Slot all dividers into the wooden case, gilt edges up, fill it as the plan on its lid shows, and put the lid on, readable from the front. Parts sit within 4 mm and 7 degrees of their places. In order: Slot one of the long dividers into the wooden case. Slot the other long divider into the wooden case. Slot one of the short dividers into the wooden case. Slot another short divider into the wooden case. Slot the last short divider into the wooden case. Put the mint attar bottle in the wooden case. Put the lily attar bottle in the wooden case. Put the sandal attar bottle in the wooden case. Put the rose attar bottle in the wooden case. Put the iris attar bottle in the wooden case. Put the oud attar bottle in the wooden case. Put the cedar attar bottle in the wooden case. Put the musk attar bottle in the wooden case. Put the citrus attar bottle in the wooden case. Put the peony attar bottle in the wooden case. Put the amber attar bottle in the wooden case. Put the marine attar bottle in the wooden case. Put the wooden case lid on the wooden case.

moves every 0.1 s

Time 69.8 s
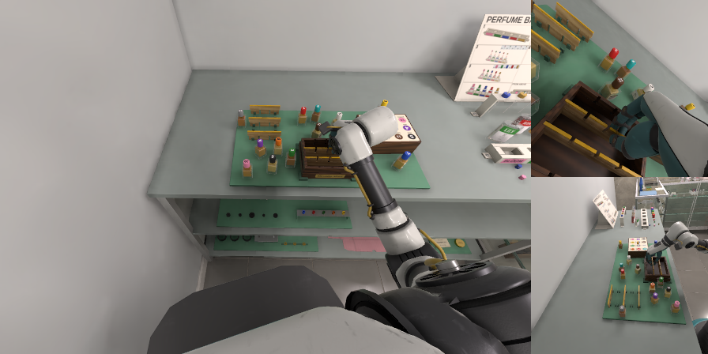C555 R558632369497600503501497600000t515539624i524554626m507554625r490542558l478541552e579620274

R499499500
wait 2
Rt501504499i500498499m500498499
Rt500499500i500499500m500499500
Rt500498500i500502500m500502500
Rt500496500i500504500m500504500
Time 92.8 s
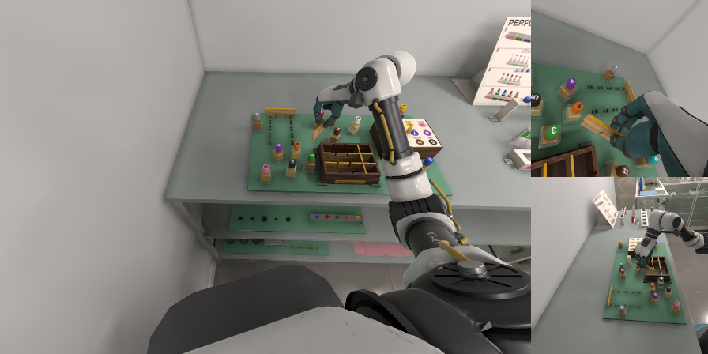C555 R548613376498600501422498563000t514539624i524554626m506555626r490542557l478541552e580606296

R528498475500480501500
R528499475500480501500
R528500474500479501500
R527502476501479501500
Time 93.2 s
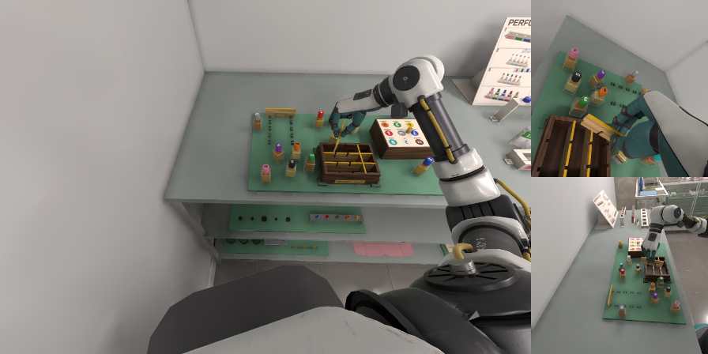C555 R557613368497600501410497542000t514539624i524554626m506555626r490542557l478541552e601594288

R525503478501480501500
R521505481501480501500
R516506485500480501500
R510508490500482501500
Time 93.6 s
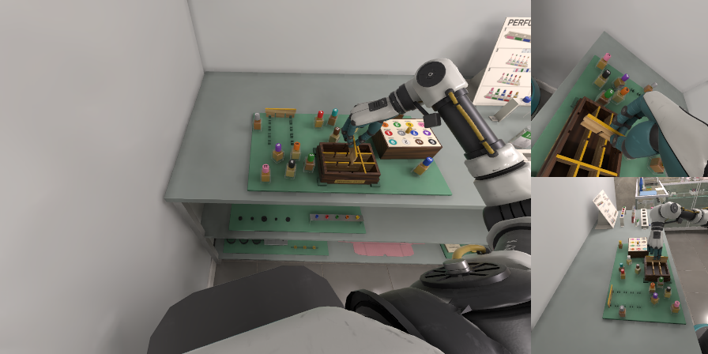C555 R566616360495600501401495513000t514539624i524554626m506555626r490542557l478541552e609585283

R505511495500487500500
R501510497500492500500
hold
hold
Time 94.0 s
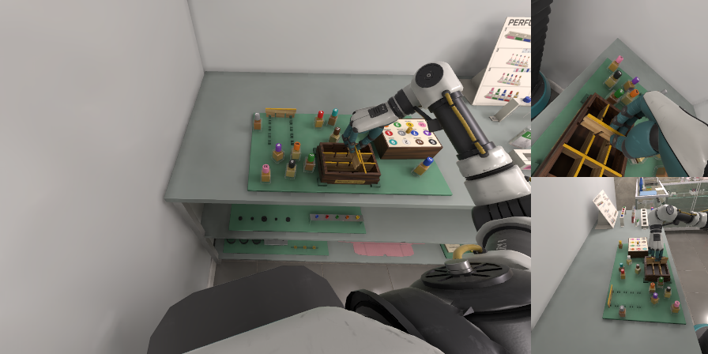C555 R567620359495600501400495503000t514539624i524554626m506555626r490542557l478541552e607588284

hold
R498501499501502498500
R497504499502503497500
R498505498501503498500
R499503498
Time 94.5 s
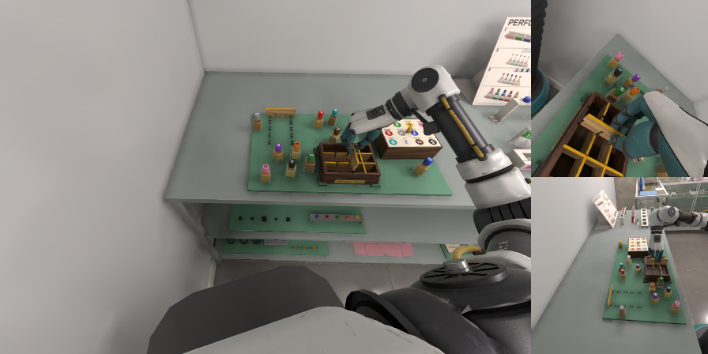C555 R567621359497600502400497505000t514539624i524554626m506555626r490542557l478541552e608588283

R500502499
R499502500
R499502501
R499500501
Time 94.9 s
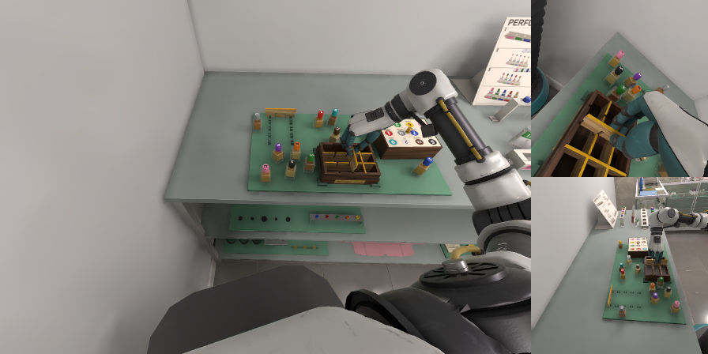C555 R567623359497600502400497506000t514539624i524554626m506555626r490542557l478541552e607589283

R499499500
R499498498
R499499496
R499499496
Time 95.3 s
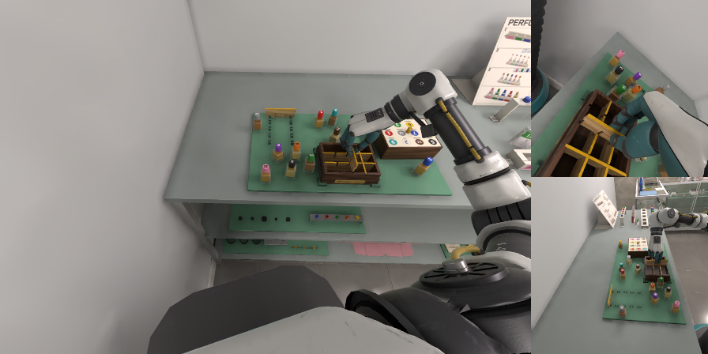C555 R567623359497600502400497506000t514539624i524554626m506555626r490542557l478541552e607588283

R499500498
R499501500
hold
hold
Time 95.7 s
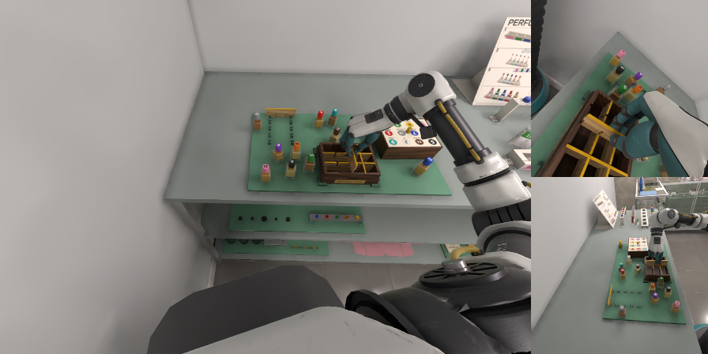C555 R567624359497600502400497506000t514539624i524554626m506555626r490542557l478541552e607589283

hold
R499501500501500500500
R499504500
R499506500
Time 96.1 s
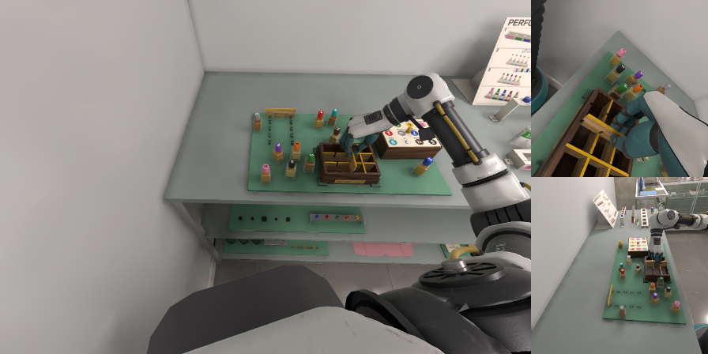C555 R567625359497600503400497506000t514539624i524554626m506555626r490542557l478541552e607589283

R499506499
R499505499
R499504499t501508498m500495498r500501500
R498502499
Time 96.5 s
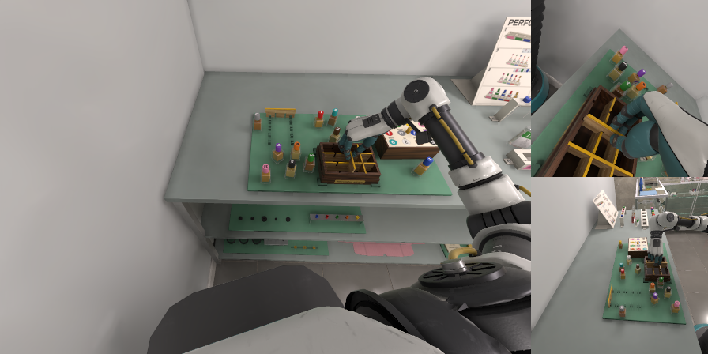C555 R567628359497600503400497506000t514539625i524554626m506554626r490542557l478541552e606591282

R496500500
R498499500
R501498501
R503499500
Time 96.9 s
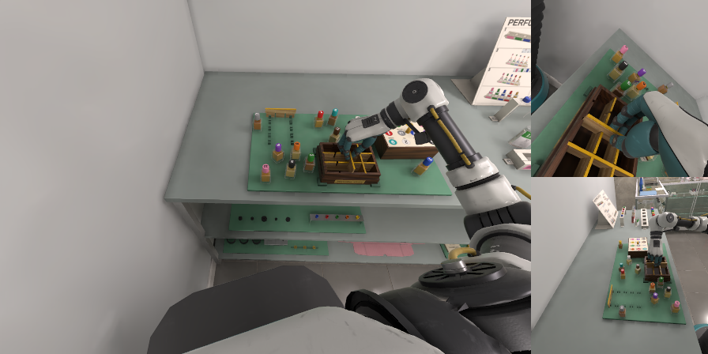C555 R567628360497600503400497506000t515539625i524553625m506554626r490542558l478541552e606592283

R503499498
R501499497
R498499497
R496499499
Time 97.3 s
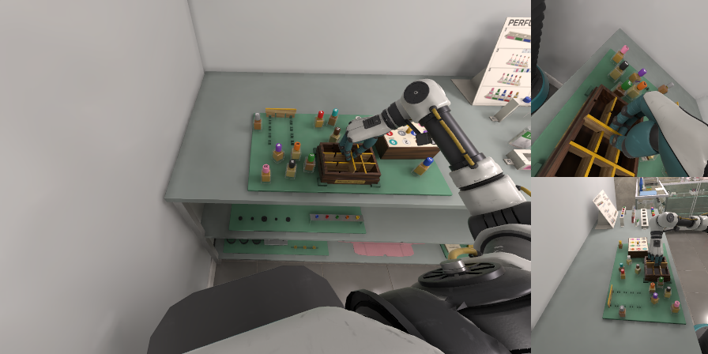C555 R567628359497600503400497506000t515539625i524554625m506554626r490542558l478541552e607591282

R496499500
R498499500
R500500500
hold
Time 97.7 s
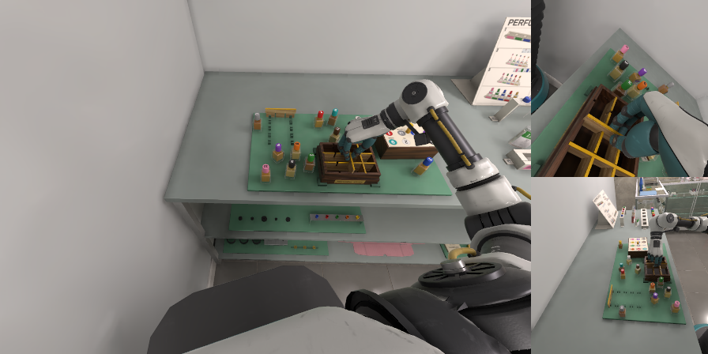C555 R567629359497600503400497506000t515539625i524554625m506554626r490542558l478541552e606592282

R500499499
hold
hold
hold
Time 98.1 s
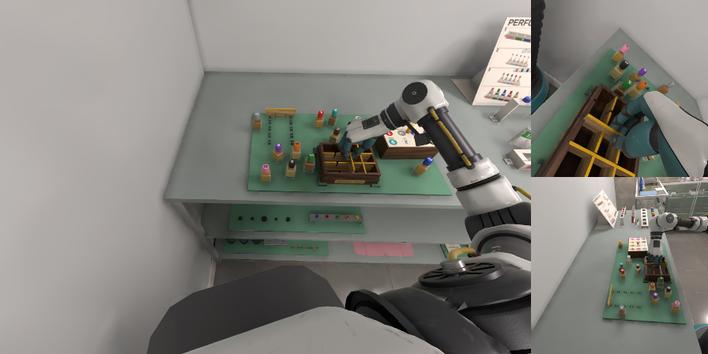C555 R567629359497600503400497506000t515539625i524554625m506554626r490542558l478541552e606592282

R499502499
R499505499
R499508499
R500507499
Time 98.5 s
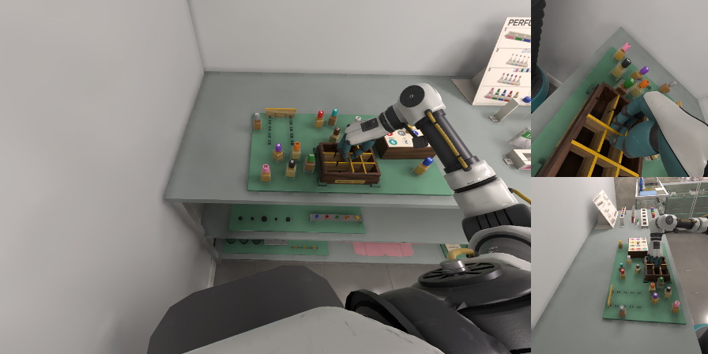C555 R567631359497600503400497506000t515539625i524554625m506554626r490542558l478541552e605593282

hold
R499501499
hold
hold
hold
